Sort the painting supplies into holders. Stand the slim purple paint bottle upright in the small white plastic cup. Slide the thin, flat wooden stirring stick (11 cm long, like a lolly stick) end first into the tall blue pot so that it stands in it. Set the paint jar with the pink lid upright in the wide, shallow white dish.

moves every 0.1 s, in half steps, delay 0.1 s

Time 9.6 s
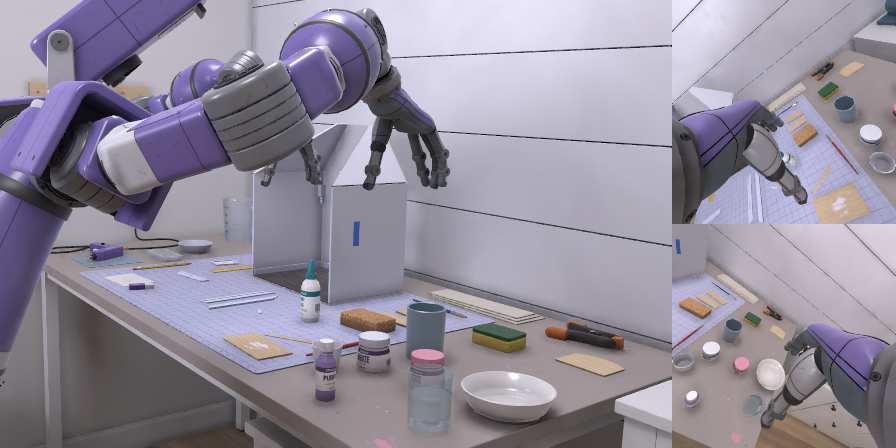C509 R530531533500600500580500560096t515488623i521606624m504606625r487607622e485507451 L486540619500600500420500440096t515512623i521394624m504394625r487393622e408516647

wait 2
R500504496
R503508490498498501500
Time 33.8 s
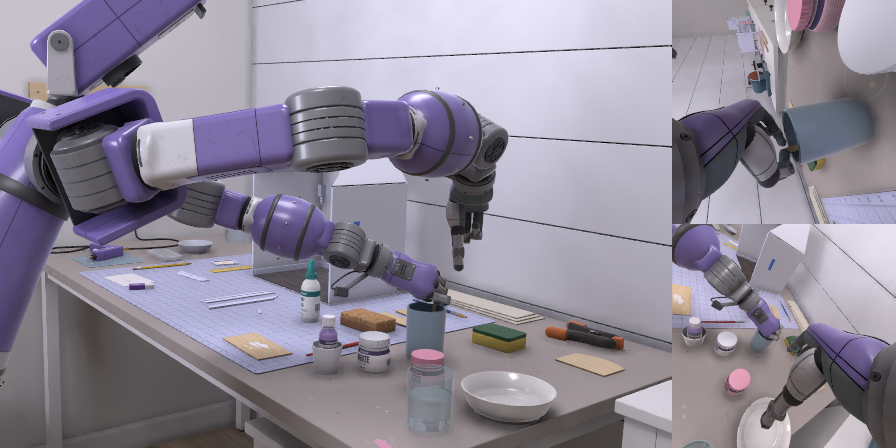C509 R557564556500600500515500599072t515488623i515606624m506544574r490540566e502512482 L558597614558551564426500567002t518467606i519443608m507456564r489458557e442549601

Lt500506501i499491499m500500506r500501505
Lt500503500m500500506r501501506
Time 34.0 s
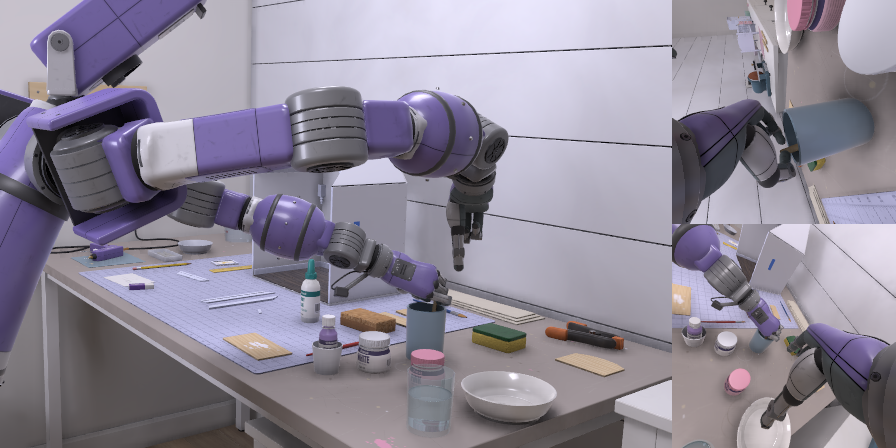C509 R557564556500600500515500599072t515488623i515606624m506544574r490540566e502512482 L558597613558551564426500567008t518470606i518439608m507456567r489459559e442549601

Lm500500505r501501505
Lm500500504
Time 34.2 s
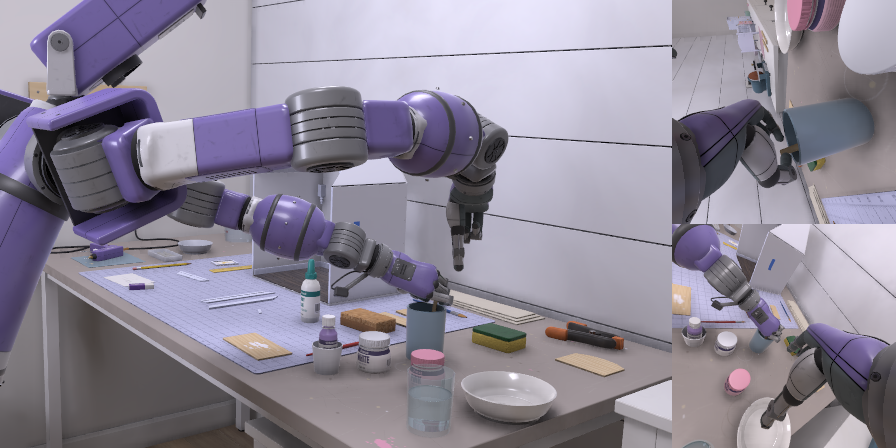C509 R557564556500600500515500599072t515488623i515606624m506544574r490540566e502512482 L558597614558551564426500567012t518472607i518434608m507456571r490459563e442549601

Lr500500502
hold
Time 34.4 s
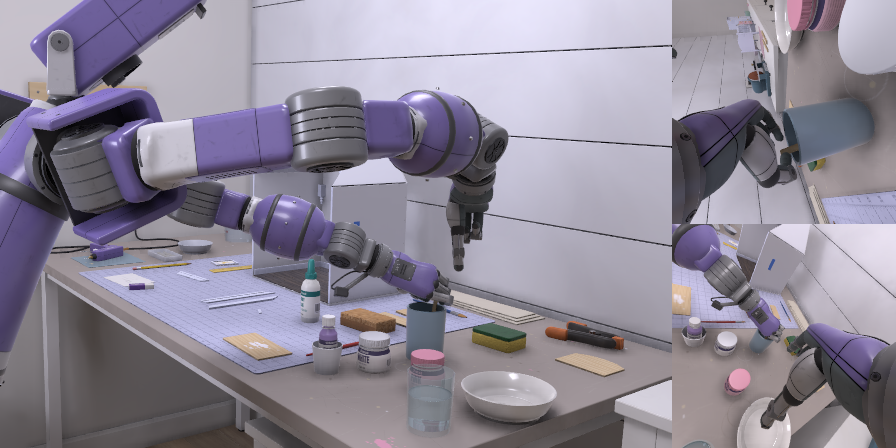C509 R557564556500600500515500599072t515488623i515606624m506544574r490540566e502512482 L558597614558551564426500567012t518472607i518434607m507456573r490460565e442549601

hold
R492514507500502500500t500505501i500496501 L500484500t499506500i499495500
R484532515500506500500 L500464500t499503500i499497500
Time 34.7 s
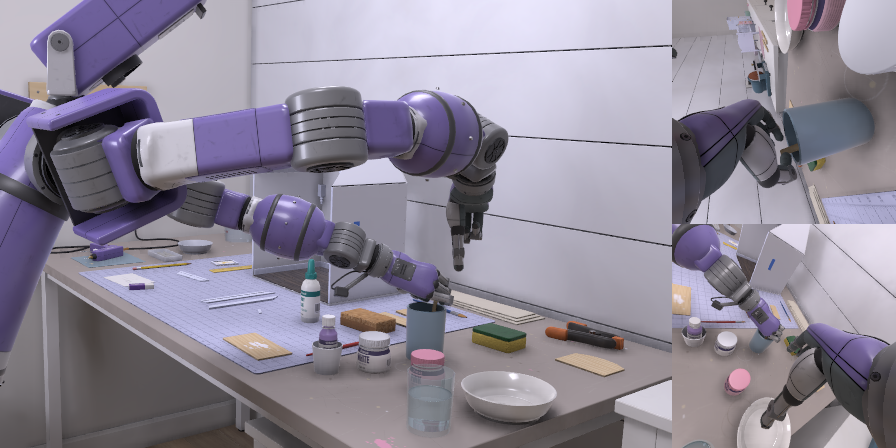C509 R557564556500600500515500599072t515488623i515606624m506544574r490540566e502512482 L558597614558551564426500567012t518472606i518434607m507456574r490460566e442549601

R475558523500514500500t500506501i500495501 L501440502t499507500i499493500
R470576527500520500500t500503501i500496501 L501422502t498511502i498490502
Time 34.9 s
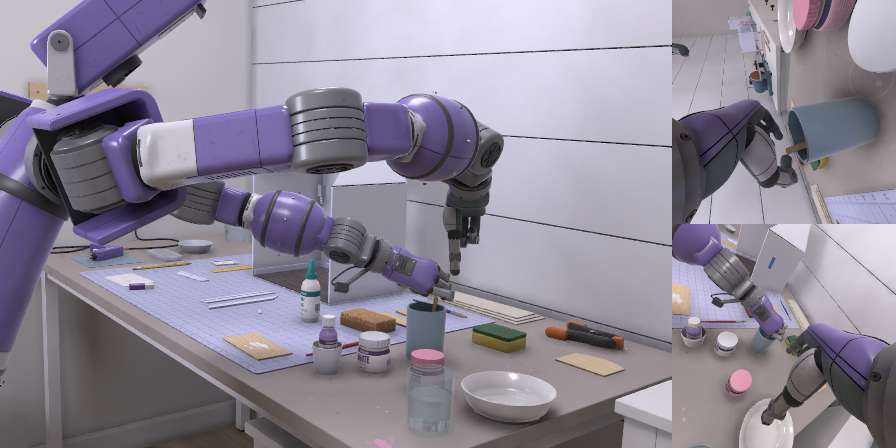C509 R556567557500600500517500599066t515492624i515602625m506544574r490540566e502512481 L558594613558551564426500567017t517476606i517431608m507456574r490460566e442547604

R470590527500522500500t500507502i500492502m500500499r500500499 L500408500t497515510i498485511
R475594525500522500500t500503500i500497500m501500500r501500500 L500406500t498514515i499487517
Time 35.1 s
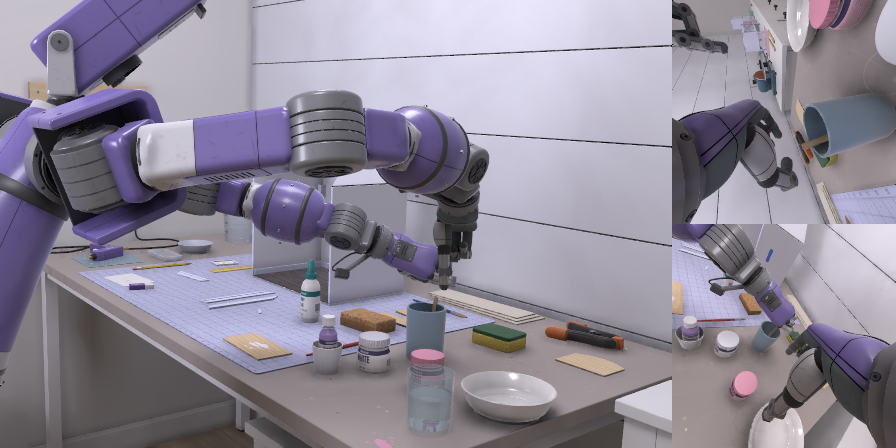C509 R552575560500600500523500597062t515494624i515599625m506544574r490540566e503513481 L558586614558551564426500567025t517481607i516426608m507456574r490460566e441543608

R480586519502520499500t500503500i500497500r501500500 L500418500t502515514i500485513
R484574515502518499500t500506501i500494501m500500498r500500498 L500430500t503518507i500484505
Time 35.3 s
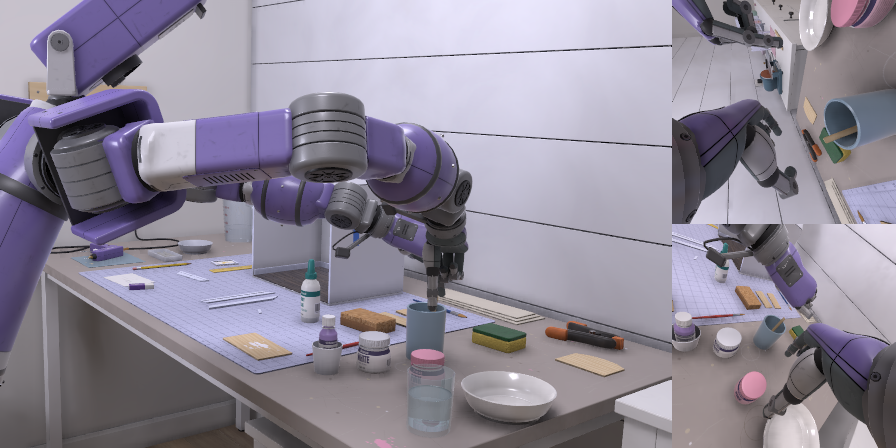C509 R550584563500600500531500595056t515498625i515595626m506544574r490540565e503515482 L558576614558551564426500567041t515491617i515414620m507456574r490460566e441538611

R488552509502512499500t500499499i500501499m499500500r499500500 L500450500t502515502i501486500
R492536507500506500500t500501500i500498500 L499466498t499509499i500491498
